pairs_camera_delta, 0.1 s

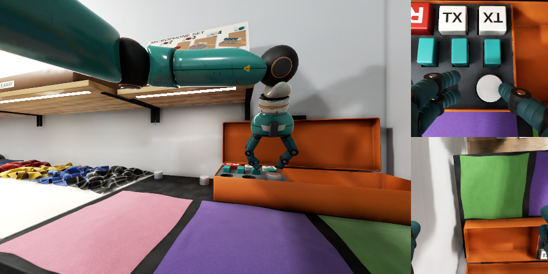R 386 -161 121, 0 100 0, -97 0 26, 126, tips 0 -75 146, 12 74 147, -12 74 147. L 170 70 373, 14 88 45, 95 1 -31, 41, tips 0 30 146, 12 -29 147, -12 -28 147. Base. Head 15 0. Camera 180, 0 -100 0

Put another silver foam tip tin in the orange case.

R: position x=-1 y=+0 z=+0 | L: position x=-43 y=-3 z=+15 rotation rx=+2.0 ry=+2.7 rz=-1.1 grip=+1 thumb thumb_x=+0 thumb_y=+0 thumb_z=+0 index index_x=+0 index_y=+0 index_z=+0 middle middle_x=+0 middle_y=+0 middle_z=+0 | base forward=+0 left=+0 turn_left=+0.0 | head pan=+0.1 tilt=+0.1
